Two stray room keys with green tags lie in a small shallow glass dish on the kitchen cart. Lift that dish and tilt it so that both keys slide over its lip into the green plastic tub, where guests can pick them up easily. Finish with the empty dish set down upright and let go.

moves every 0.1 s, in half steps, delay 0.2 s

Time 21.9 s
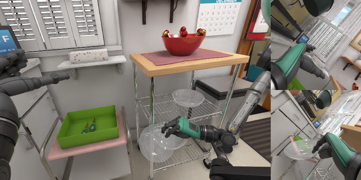C526 R526603349422555530444417507000t495552616i519533617m508551625r489543556l478541551e620529359 L445516319534489594588539473096t515512623i521394624m504394625r487393622l472396602e480538190

R595488540501534501500
R580488556500540503500
R559488569501542501500
R540492576500542500500i499499499
R519494583501542501500
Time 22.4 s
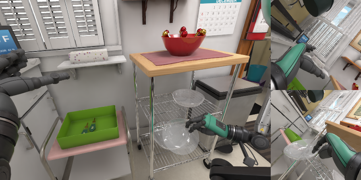C526 R552601356431555547448417520000t495552616i519534618m508551625r489543556l478541551e627522358 L445516319534489594588539473096t515512623i521394624m504394625r487393622l472396602e480538190

R502498589501542501500
R481502596501542501500i500501501e484516504
R464506599500542500500
R449512598500540500500
R439518594500538500500
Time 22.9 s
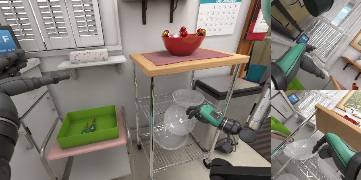C526 R557601378451555568458417537000t495552616i518533617m508551625r489543556l478541551e627523359 L445516319534489594588539473096t515512623i521394624m504394625r487393622l472396602e480539191

R432524590503536500500
R429528584501532499500
R433534577500528500500
R441540569497526500500
R458546551499518499500
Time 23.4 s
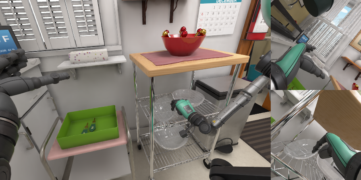C526 R542606402475555580471417548000t496552616i519534618m508551625r489543556l478541551e616536355 L445516319534489594588539473096t515512623i521394624m504394625r487393622l472396602e480539190

R476546533i499496498m496479488
R493542516499500496500
R503534506t524525488i497492495
R504522501t525527487i497489493
Rm497481488
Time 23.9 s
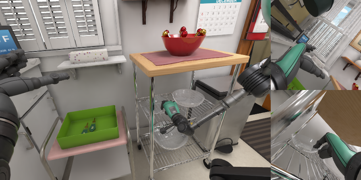C526 R533616414484555582479417552000t494548617i521541622m508553627r489543556l478541551e601547351 L445516319534489594588539473096t515512623i521394624m504394625r487393622l472396602e480539191

hold
L500500503
Rt519523492i497491495m498486492
R501504499t507508499i499497499m500495498
R503500497t500499500i500501500m500501500
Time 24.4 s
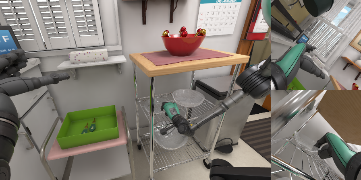C526 R534618415484555582479417552000t493546618i521542622m506551626r489543556l478541551e600547350 L445516319534489594588539473096t515512623i521394624m504394625r487393622l472396602e480539191

Ri500501500m499502500
R503498500500500497500t501499499i500501499m499503500
Rt502500499i500501499m500503500
R500496500t505496501i501507501m500507500r500499501l500499501
Rt514488504i501517502m500510499r500498504
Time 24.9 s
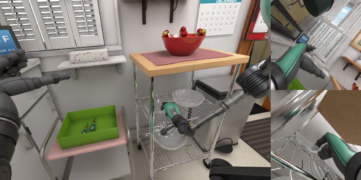C526 R534618414484556581477418552000t491542618i522544623m507553626r489543556l478541551e601547350 L445516319534489594588539473096t515512623i521394624m504394625r487393622l472396602e480539191

Rt516483504i501520502m499512499r500499503l501498505
Rt516487504i501515501r500499507l501499504
Rt510495502i501508501
Rt506500502l500500502
R503498497t503500501i500503501m500501500r500500502
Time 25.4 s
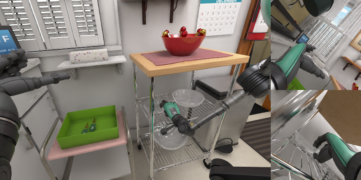C526 R534618414485556581477418552025t510525623i523565624m506567625r490541562l478539555e601547350 L446516319534489594588539473096t515512623i521394624m504394625r487393622l472396602e480539191

R508488486r500500502l500500502
R517476474t501498500i500503500m500503500e530480510
R522464463497500500500t501498500l501500502
R525456454494500500500t500498500i500502500
R528444440484502504500t500495500i500504500m500504500
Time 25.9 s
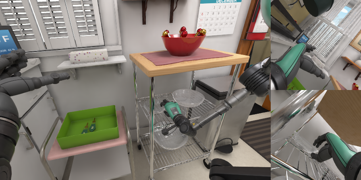C526 R535615412485556581477418553028t515525624i523569625m506568625r490540566l478539558e605545351 L445516319534489594588539473096t515512623i521394624m504394625r487393622l472396602e480539191

R529436430476502507500t500497500i500503500m500502500l500500501
R523442436472500509500t500495500i500504500m500504500
R518456450476500507500i500503500
R508474474486502503500
hold
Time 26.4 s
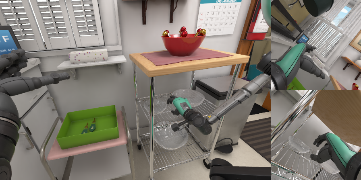C526 R542602396482568571480427565038t515520624i524573625m506573625r490540566l478539559e620533356 L446516319534489593588539473096t515512623i521394624m504394625r487393622l472396602e480539191

R500498500
hold
hold
hold
hold
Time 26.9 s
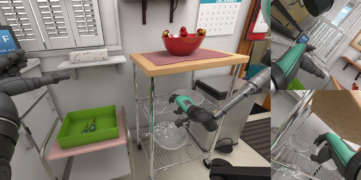C526 R543599392482572567481430569042t515518624i524575625m506575625r490540566l478539559e622529357 L445516319534489594588539473096t515512623i521394624m504394625r487393622l472396602e480539191

hold
hold
hold
hold
hold
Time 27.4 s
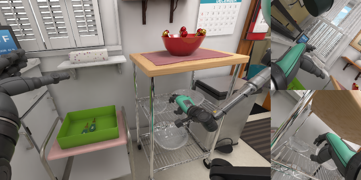C526 R543599392482572567481430569042t515518624i524575625m506575625r490540566l478539559e622529357 L445516319534489594588539473096t515512623i521394624m504394625r487393622l472396602e480539191

hold
hold
hold
hold
hold
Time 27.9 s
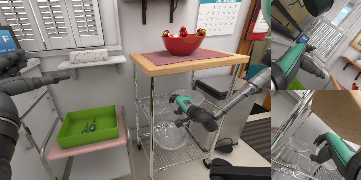C526 R543599392482572567481430569042t515518624i524575625m506575625r490540566l478539559e622529357 L445516319534489594588539473096t515512623i521394624m504394625r487393622l472396602e480539191

hold
hold
hold
hold
hold
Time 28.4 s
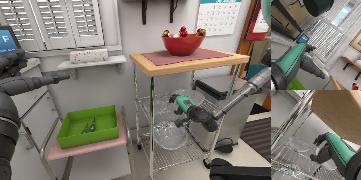C526 R543599392482572567481430569042t515518624i524575625m506575625r490540566l478539559e622529357 L445516319534489594588539473096t515512623i521394624m504394625r487393622l472396602e480539191

done
